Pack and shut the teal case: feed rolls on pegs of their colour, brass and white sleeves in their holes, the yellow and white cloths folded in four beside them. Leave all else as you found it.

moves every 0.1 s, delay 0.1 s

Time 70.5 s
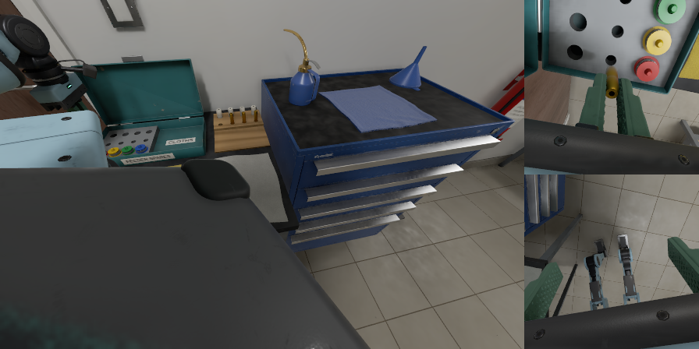C549 R594517260500600500558500419110e593498192 L373578364500600500520500402013e371533287 E554549

L500506500
L500505500
L500505501
L500506501
L500506500
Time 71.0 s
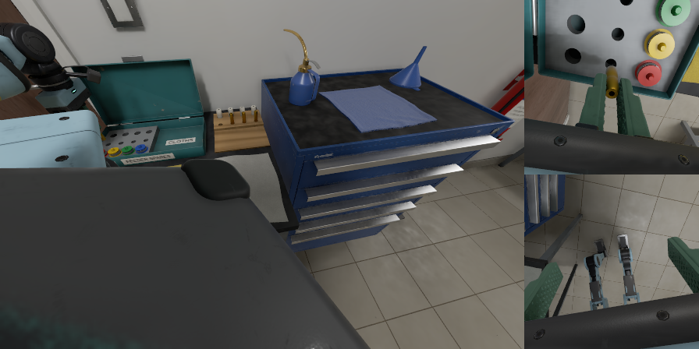C549 R594517260500600500558500419110e593498192 L373581365500600500520500402013e371534287 E554549

L500505499
L500505500
L500506500
L500506500
L500505500
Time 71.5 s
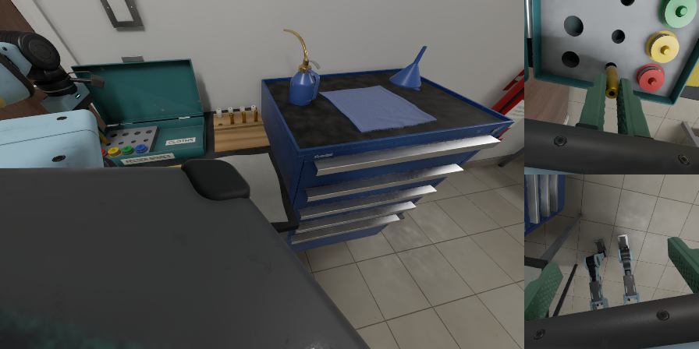C549 R594517260500600500558500419110e593498192 L373584364500600500520500402013e371535287 E554549

L500505500
L500506500
L500506500
L500506500
L500506500
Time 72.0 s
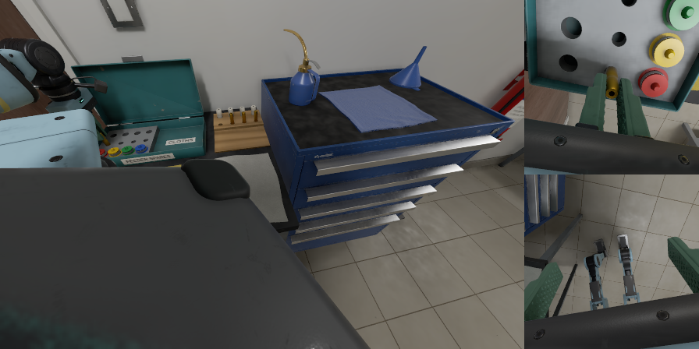C549 R594517260500600500558500419110e593498192 L373588365500600500520500402013e371536287 E554549

L500505500
L500505500
L500506500
L500506500
L500504500
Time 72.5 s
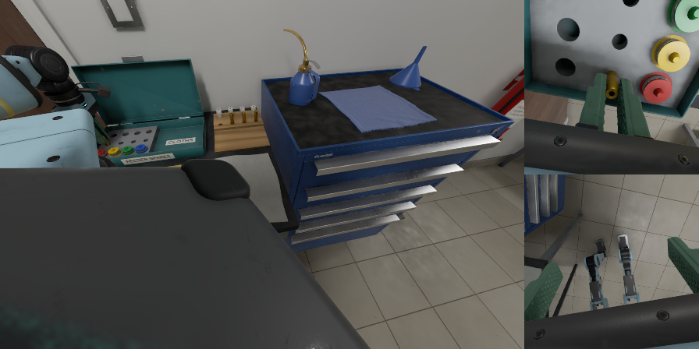C549 R594517260500600500558500419110e593498192 L373591365500600500520500402013e371537287 E554549

L500500500
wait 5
L500500500500500500513
hold
hold
hold
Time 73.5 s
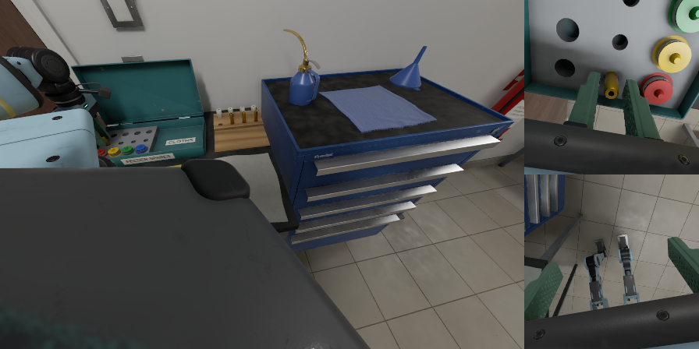C549 R594517260500600500558500419110e593498192 L373591365500600500520500402026e371537287 E554549

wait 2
L501496499
L501490499
L500481500500501499500
L501474501
L511472502
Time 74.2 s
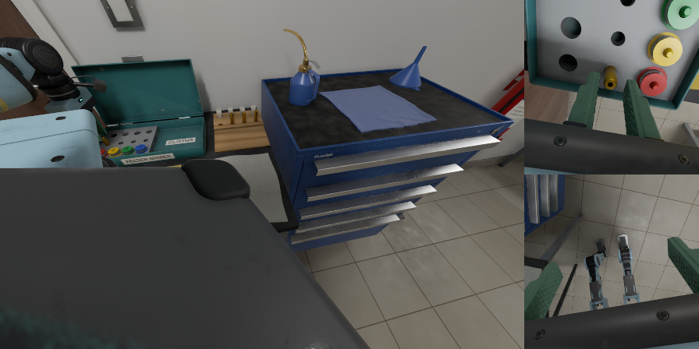C549 R594517260500600500558500419110e593498192 L373585364501600500519500402026e371535287 E554549

L522475504
L531484506
L536494508
L539499508e503502515
L540500508
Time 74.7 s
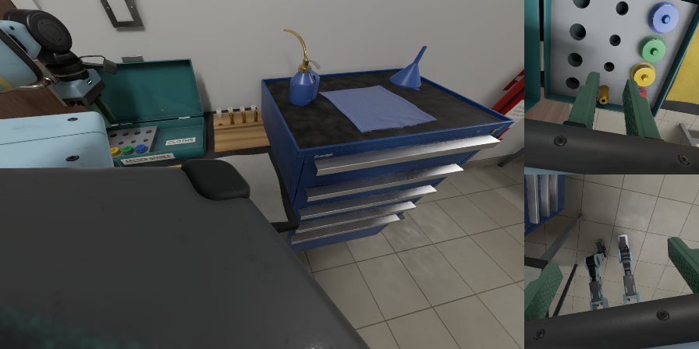C549 R594517260500600500558500419110e593498192 L388576368500600500519500402026e372530291 E554549

L540500508
L539500508
L539499509
L539499509
L539499508e509501523
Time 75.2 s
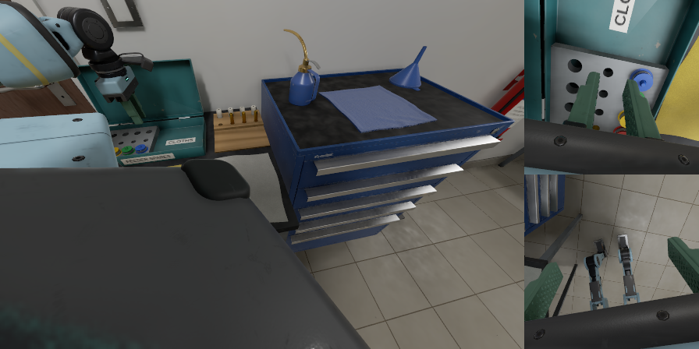C549 R594517260500600500558500419110e593498192 L409576372500600500519500402026e375530302 E554549

L539499508e511504526
L539500508
L539500508
L539499508
L539499508
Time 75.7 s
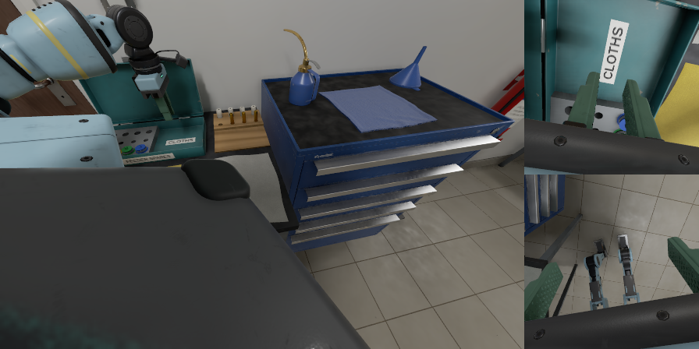C549 R594517260500600500558500419110e593498192 L433575377500600500519500402026e383531318 E554549

L539500509
L539500510
L538500513
L537500516
L535500519
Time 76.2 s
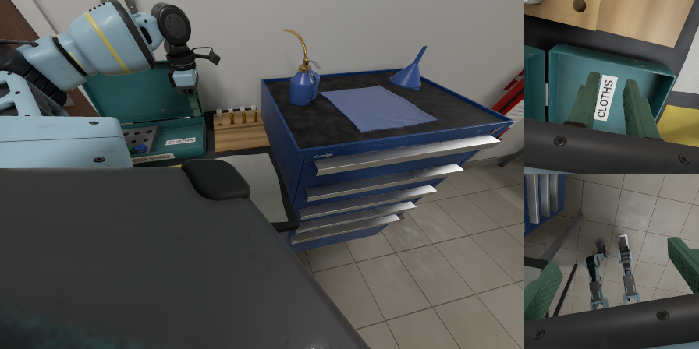C549 R594517260500600500558500419110e593498192 L451575383500600500519500402026e392533331 E554549

L533501522
L531502525
L529504526
L525512524
L520521520
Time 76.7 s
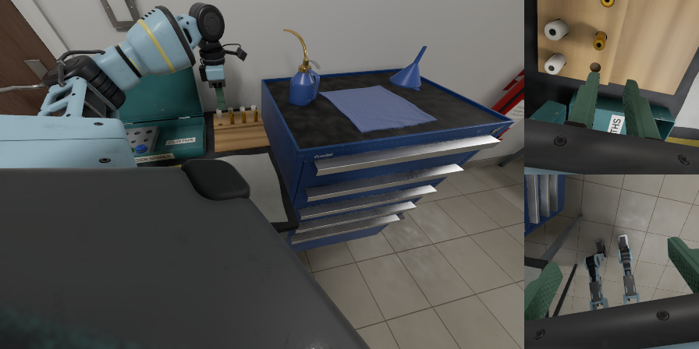C549 R594517260500600500558500419110e593498192 L469578396500600500519499402026e413542347 E554549

L511527512
L504527504
L500521500
L499513500
L500506500
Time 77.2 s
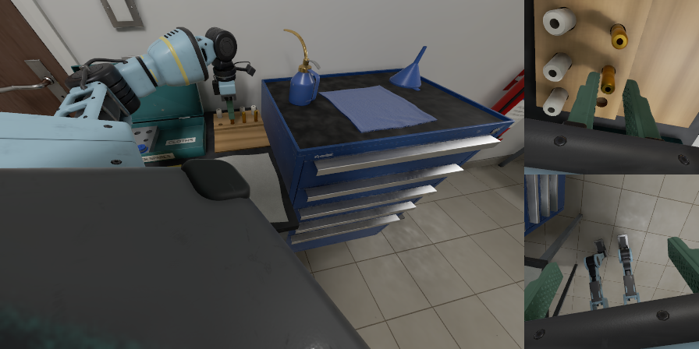C549 R594517260500600500558500419110e593498192 L473589399500600500519500402026e415545348 E554549

L500502500
hold
hold
L500500500500500500496
L500501501
L499501502500500500496
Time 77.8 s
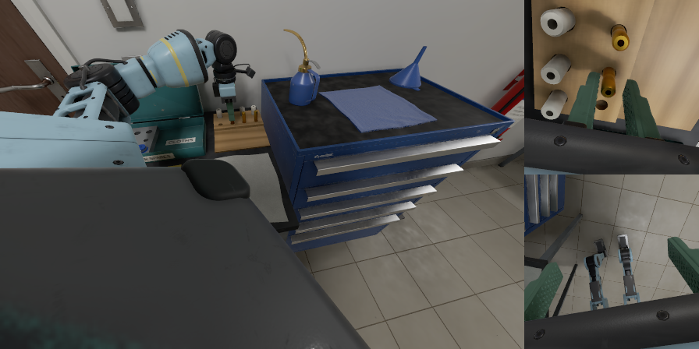C549 R594517260500600500558500419110e593498192 L472590399500600500519500402022e415545348 E554549

L499501502500499500496
L499500501500499500496
L500500500500500500496
L500500500500500500496
L500500500500500500496
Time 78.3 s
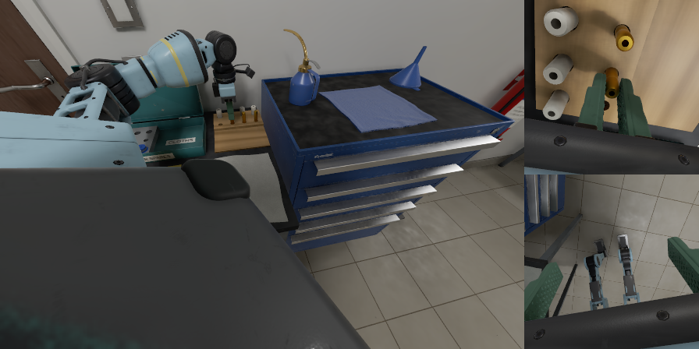C549 R594517260500600500558500419110e593498192 L472590400500600500520500402014e415545348 E554549

hold
L500500500500500500496
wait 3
L500496500
L500490500
L500480500
L499472499
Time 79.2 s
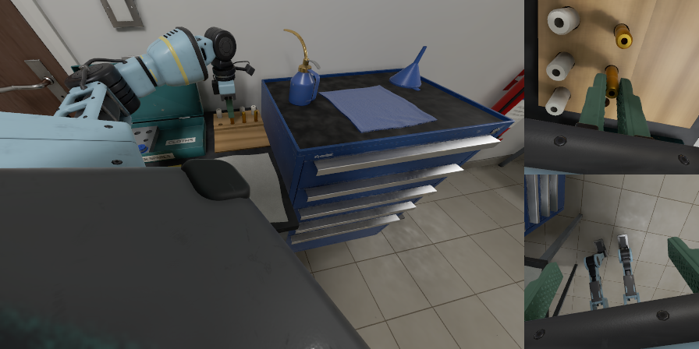C549 R594517260500600500558500419110e593498192 L472586400500600500520500402013e415544348 E554549

L497467494499500501500
L494467487
L489475477
L483486469
L479494466e466487480
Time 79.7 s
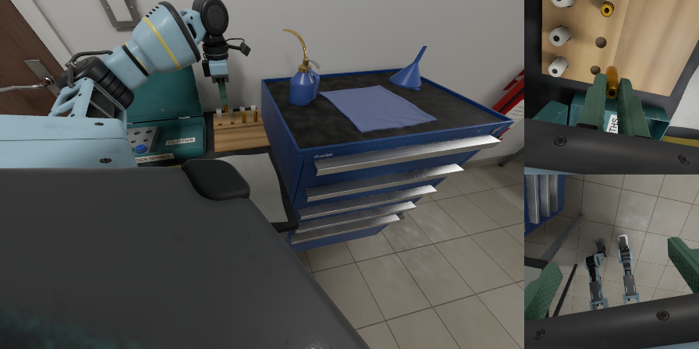C549 R594518260500600500558500419110e593498192 L468572393500600500520500402013e413542347 E554549

L475498467e466488476
L469500474e465489472
L464501481e468488471
L461501487e470491470
L459501491
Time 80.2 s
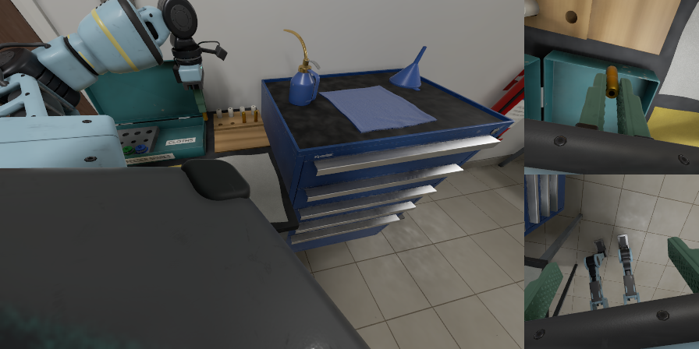C549 R594518260500600500558500419110e593498192 L450571378500600500520500402013e392535331 E554549

L459501493
L459501493
L460501493
L460500493
L459500493
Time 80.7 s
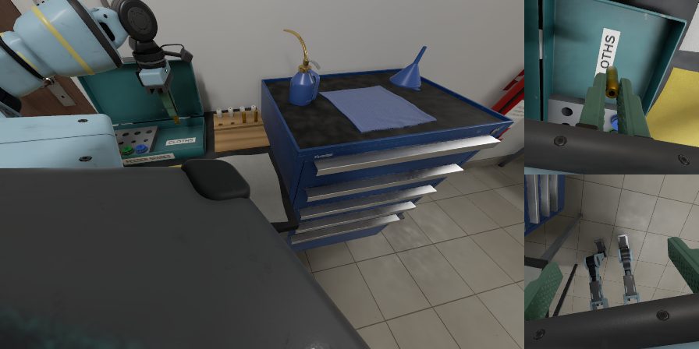C549 R594518260500600500558500419110e593498192 L430572375500600499519499402013e383531318 E554549

L459501494e487501475
L460501494e488502475
L459501493e490502477
L459500493
L460500494
